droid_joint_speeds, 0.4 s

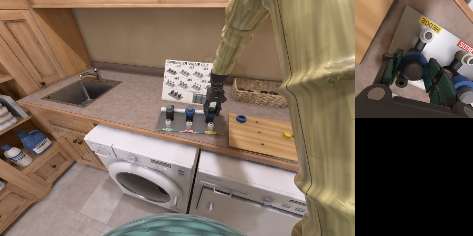R joints 144 -12 -2 100 16 -45 164, 763 -134 90, 0 0 -100, -18 98 0, 55. Torso joints 660. Base. Camera 134 8 558, 76 7 -65, 10 -100 0

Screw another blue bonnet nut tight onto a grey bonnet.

[0.00, -0.01, -0.01, -0.01, 0.01, -0.01, 0.02, 0.41, 0.000, 0.000, 0.000, 0.000]
